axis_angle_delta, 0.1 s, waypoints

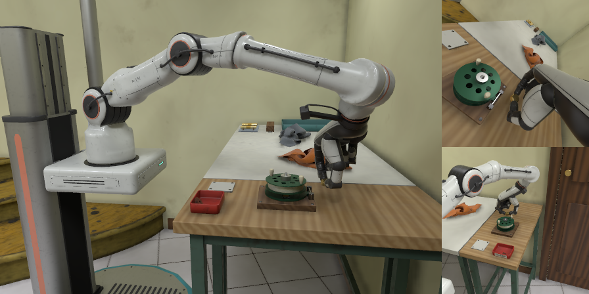R 717 -132 34, 2 0 -100, -12 99 0, 6, tips 25 46 154, 26 86 156, 9 61 94, -14 58 83, -30 58 75. Base. Camera 564 -910 310, -15 96 -22, 99 15 -2

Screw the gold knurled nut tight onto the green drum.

position: -3.1 -0.8 3.5; rotation: -0.19 -0.93 0.30 4.5; gripper: 0.0; thumb: 0.1 0.9 -0.3; index: 0.1 -0.9 -0.4; middle: 0.0 0.1 -0.4; ring: -0.1 0.2 -0.3; little: 0.0 0.1 -0.2
base: 0.0 0.0 0.0
